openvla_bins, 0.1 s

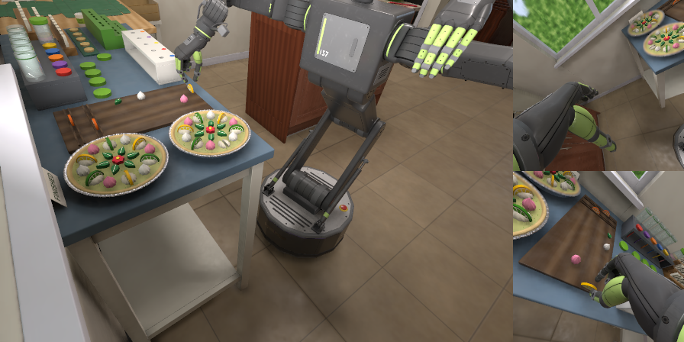R -226 -316 942, -8 73 68, -86 29 -41, 8, tips 15 30 125, 15 63 125, 7 44 74, -10 40 66, -21 39 60. L 363 -230 580, -8 73 68, 68 -45 57, 96, tips 15 12 123, 21 -106 124, 4 -106 125, -13 -107 122, -28 -104 102. Base. Camera 1339, 8 -73 -68

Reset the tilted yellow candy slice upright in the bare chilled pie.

128 128 128 128 128 128 21 128 128 128 128 128 128 128 128 128 128 128 128 128 128 128 128 128 128 128 128 128 255 128 128 128 128 128 128 128 128 128 128 128 128 128 128 128 128 128 128
